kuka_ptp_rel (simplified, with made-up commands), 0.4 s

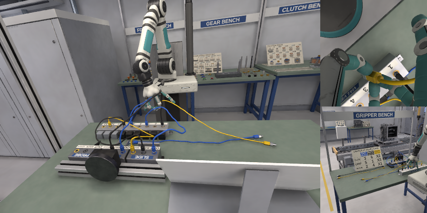R joints 19 3 140 24 43 -31, 381 -39 116, 4 28 -96, 99 -11 1, 11, tips 0 -16 133, 90 -29 145, 7 10 131, -6 11 131, -99 -32 141. Torso joints 659. Base. Camera 1152 87 473, -90 -14 -41, -10 99 -11

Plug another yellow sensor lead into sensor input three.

PTP_REL {A1 15.06, A2 4.45, A3 -5.73, A4 -0.64, A5 4.95, A6 -10.67}
GRIP(0.3)
SET_thumb({thumb_x 0.0, thumb_y 0.4, thumb_z -1.5})
SET_middle({middle_x 1.1, middle_y -0.5, middle_z 0.0})
SET_ring({ring_x -1.2, ring_y -0.4, ring_z 0.1})
